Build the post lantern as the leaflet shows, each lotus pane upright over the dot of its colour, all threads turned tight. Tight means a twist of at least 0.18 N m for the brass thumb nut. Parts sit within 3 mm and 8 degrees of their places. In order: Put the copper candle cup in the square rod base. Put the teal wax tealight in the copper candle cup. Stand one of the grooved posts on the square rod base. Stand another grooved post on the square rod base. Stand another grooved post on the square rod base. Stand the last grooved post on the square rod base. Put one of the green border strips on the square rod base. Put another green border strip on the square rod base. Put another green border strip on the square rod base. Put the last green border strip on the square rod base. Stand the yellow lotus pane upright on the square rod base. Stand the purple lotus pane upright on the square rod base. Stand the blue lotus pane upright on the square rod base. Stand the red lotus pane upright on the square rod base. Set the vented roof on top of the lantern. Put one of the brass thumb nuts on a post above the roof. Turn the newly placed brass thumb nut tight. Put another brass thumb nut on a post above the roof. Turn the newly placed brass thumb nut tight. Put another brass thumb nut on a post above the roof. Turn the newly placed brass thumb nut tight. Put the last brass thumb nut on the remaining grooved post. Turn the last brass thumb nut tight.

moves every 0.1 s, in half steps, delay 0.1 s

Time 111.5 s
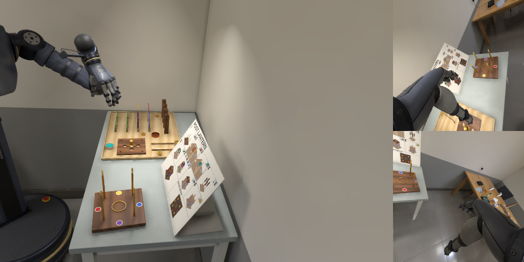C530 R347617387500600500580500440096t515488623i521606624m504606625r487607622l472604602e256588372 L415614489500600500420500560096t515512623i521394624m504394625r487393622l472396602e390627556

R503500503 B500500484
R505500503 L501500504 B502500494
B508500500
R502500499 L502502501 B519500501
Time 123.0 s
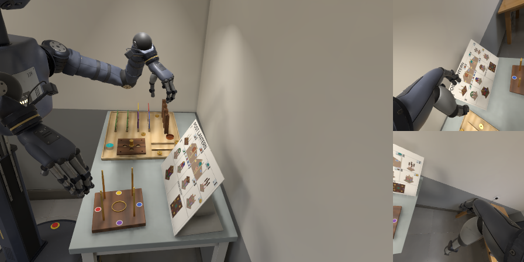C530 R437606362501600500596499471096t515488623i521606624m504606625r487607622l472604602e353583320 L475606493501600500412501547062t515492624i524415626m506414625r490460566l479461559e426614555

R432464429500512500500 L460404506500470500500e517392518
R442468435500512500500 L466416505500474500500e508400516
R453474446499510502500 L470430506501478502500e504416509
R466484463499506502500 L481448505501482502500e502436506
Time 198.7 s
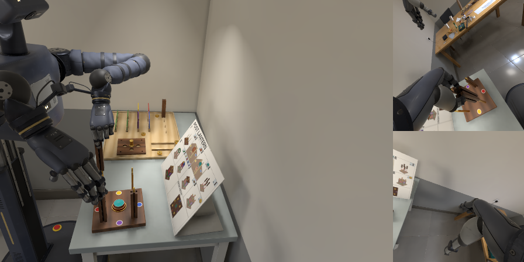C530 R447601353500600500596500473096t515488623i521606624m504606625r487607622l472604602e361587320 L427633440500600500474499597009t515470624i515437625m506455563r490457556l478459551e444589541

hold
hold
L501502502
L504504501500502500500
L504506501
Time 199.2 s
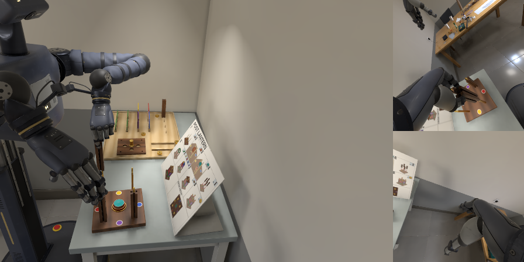C530 R447601353500600500596500473096t515488623i521606624m504606625r487607622l472604602e361587320 L427633440500600500474500597009t515470624i515437625m506455563r490457556l478459551e444589541

L502506501
L502508501
L500508500
L500508500
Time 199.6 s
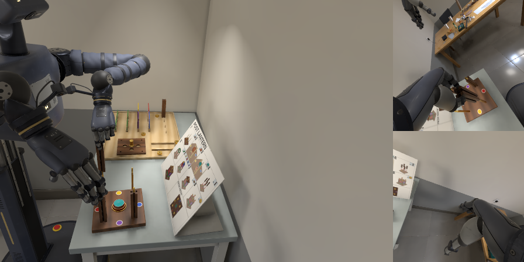C530 R447601353500600500596500473096t515488623i521606624m504606625r487607622l472604602e361587320 L428635440500600500475500597009t515470624i515437625m506455563r490457556l478459551e444590541

L498508501
L500506500
L500504500
hold
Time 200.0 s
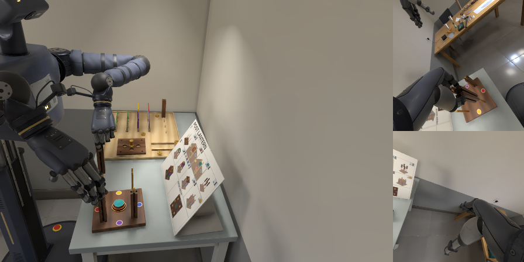C530 R447601353500600500596500473096t515488623i521606624m504606625r487607622l472604602e361587320 L428636440500600500475500597009t515470624i515437625m506455563r490457556l478459551e444592541

hold
hold
L501512502499500498500
L501526502
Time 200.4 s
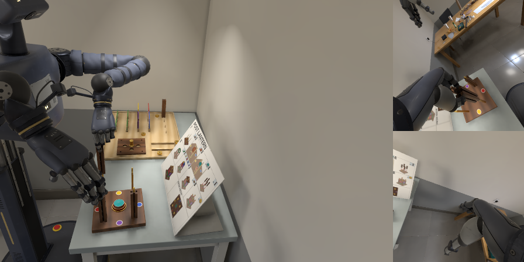C530 R447601353500600500596500473096t515488623i521606624m504606625r487607622l472604602e361587320 L428637440500600500475500597009t515470624i515437625m506455563r490457556l478459551e444592541

L499530502
L498528501
L500536500
L500550500
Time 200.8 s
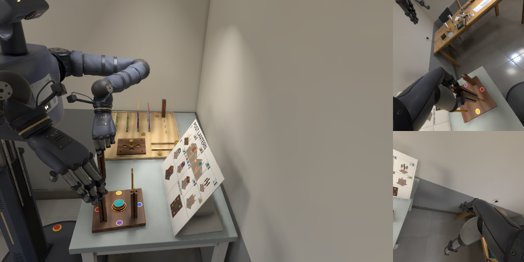C530 R447601353500600500596500473096t515488623i521606624m504606625r487607622l472604602e361587320 L428643440500600500475500597009t515470624i515437625m506455563r490457556l478459551e444596542

L500562500
L500570500
L500572500
L501568502e490538501
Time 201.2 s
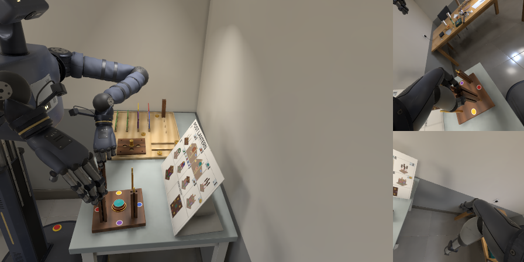C530 R447601353500600500596500473096t515488623i521606624m504606625r487607622l472604602e361587320 L428657440500600500475500597009t515470624i515437625m506455563r490457556l478459551e442605542

L501556502
L498542501
L498530501
L500520500t500489497i502511497
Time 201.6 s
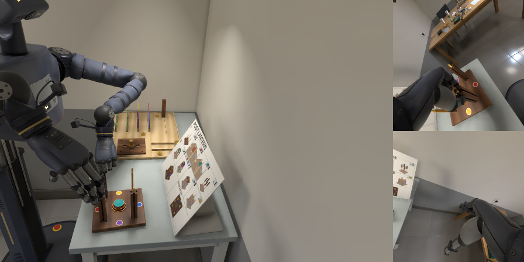C530 R447601353500600500596500473096t515488623i521606624m504606625r487607622l472604602e361587320 L428669440500600500475500597009t515470624i515437625m506455563r490457556l478459551e440612542

L500510500t500496499i500504499
Lt500501500i500499500
Lt501502500i500498500
Lt500503500i500497500
Lt500504500i500496500
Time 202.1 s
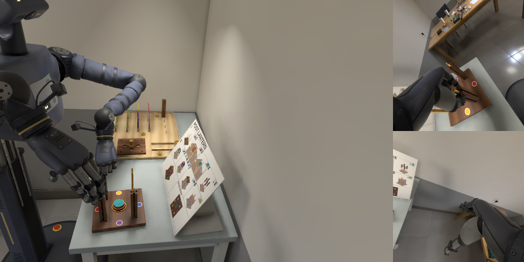C530 R447601353500600500596500473096t515488623i521606624m504606625r487607622l472604602e361587320 L428671440500600500475500597012t515472624i515435625m506455563r490457556l478459551e440614542

Lt500505500i500495500m500499503r500502504l500500503
Lm500502507r500501503l500501503
Lm500501509r500502507l501502506
Li500499500m500501507r500501504
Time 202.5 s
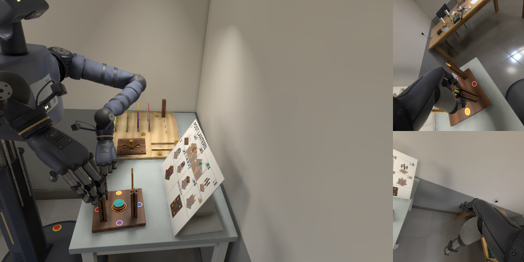C530 R447601353500600500596500473096t515488623i521606624m504606625r487607622l472604602e361587320 L428671440500600500475500597018t515476624i515430625m506455564r490458558l478459552e440614542

Lm500500502r500500504l500500503
Lm500500502r500500502l500500502
Lm500500502r500500502l500500502
hold
Lr500500501
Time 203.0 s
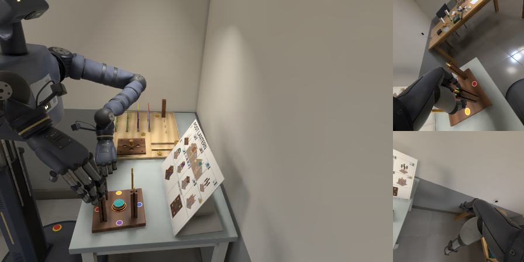C530 R447601353500600500596500473096t515488623i521606624m504606625r487607622l472604602e361587320 L428671440500600500475500597020t515477624i515429625m506457574r490459564l478460559e440614542

L500496500r500501501
L500476500
L500456500t500502500i500498500r500501501
L501446502
L501444504t500502500
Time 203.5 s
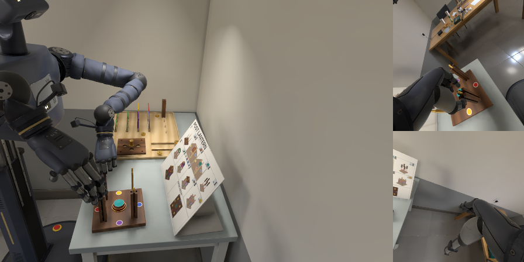C530 R447601353500600500596500473096t515488623i521606624m504606625r487607622l472604602e361587320 L428666440500600500475500597020t515478624i515428625m506457574r490460566l478460559e441611542

L504456524
L508470547
L513480575e470466582
L518486594
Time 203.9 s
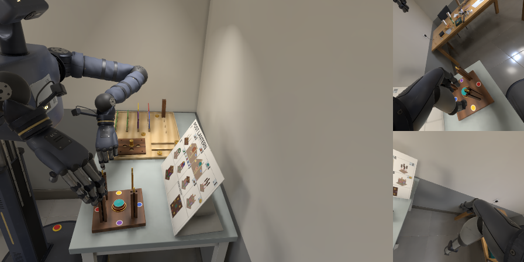C530 R447601353500600500596500473096t515488623i521606624m504606625r487607622l472604602e361587320 L429657444501600500475500597023t515479624i515427625m506457574r490460566l478460559e440605548

L521492604
L519494607
L521496604
L520498602
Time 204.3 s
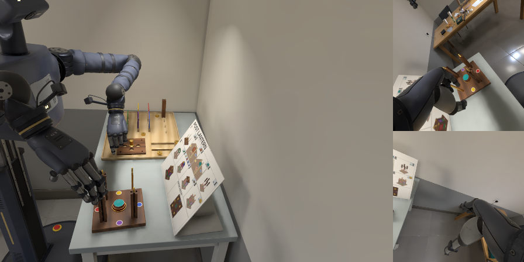C530 R447601353500600500596500473096t515488623i521606624m504606625r487607622l472604602e361587320 L433654467501600500475500597023t515479624i515427625m506457574r490460566l478460559e427598571

L521500604500496500500
L521500606500488500500
L521500606502482501500
L521500604502478501500
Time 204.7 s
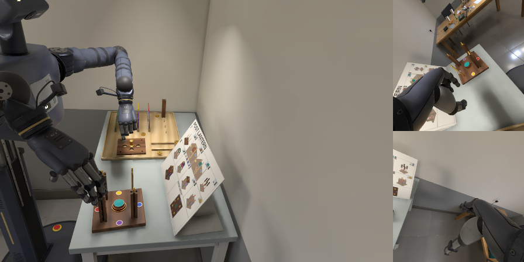C530 R447601353500600500596500473096t515488623i521606624m504606625r487607622l472604602e361587320 L438654490501600499471501596023t515479624i515427625m506457574r490460566l478460559e405594588

L520502602500474500500
L520502602500472500500
L521502604501472502500
L521502604501470502500
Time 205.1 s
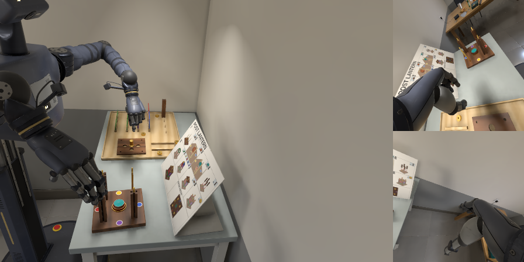C530 R447601353500600500596500473096t515488623i521606624m504606625r487607622l472604602e361587320 L442654512501600500453501589023t515479624i515427625m506457574r490460566l478460559e384592596

L521502606502470499500
L521502604502470499500
L521502604500468500500
L521502604500466500500e453498502
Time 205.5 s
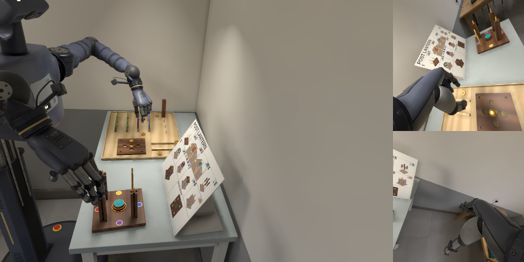C530 R447601353500600500596500473096t515488623i521606624m504606625r487607622l472604602e361587320 L447654535500600500435500576023t515479624i515427625m506457574r490460566l478460559e368590598

Re498496501 L521502604500466500500e460504498
L521502604502468499500
L521500604502468499500
L519504605501466502500
